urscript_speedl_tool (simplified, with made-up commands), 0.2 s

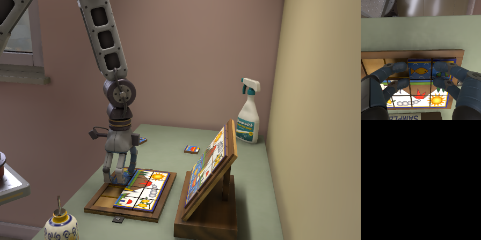R -152 443 820, 0 100 0, 17 0 99, 49, tips 19 -33 132, 18 32 131, -18 32 131, -18 -32 131. Base. Camera 1242, 1 31 95, 100 -4 0

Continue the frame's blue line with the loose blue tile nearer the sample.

speedl(in_tool([-0.051, 0.092, -0.048, 0.00, 0.00, 0.04]), a=5)
rq_move(152)
set_thumb([0.000, 0.000, 0.000])
set_index([0.000, 0.000, 0.000])
set_middle([0.000, 0.000, 0.000])
set_ring([0.000, 0.005, -0.003])
set_base([0.000, 0.000, 0.00])
